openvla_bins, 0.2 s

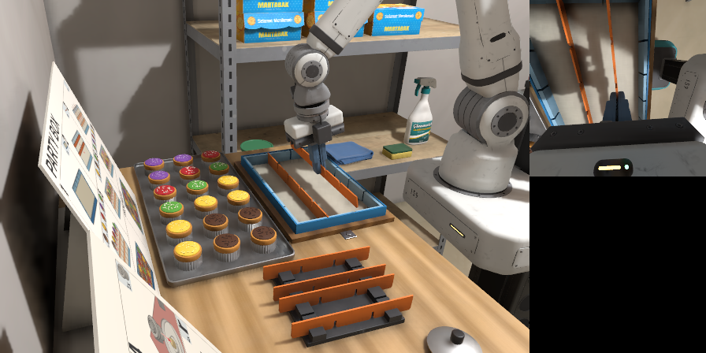R 116 -21 946, 17 83 53, 91 -33 23, 1. Base. Camera 1250, 2 -89 -46

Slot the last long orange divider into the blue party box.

128 132 130 128 128 128 1 128 128 128
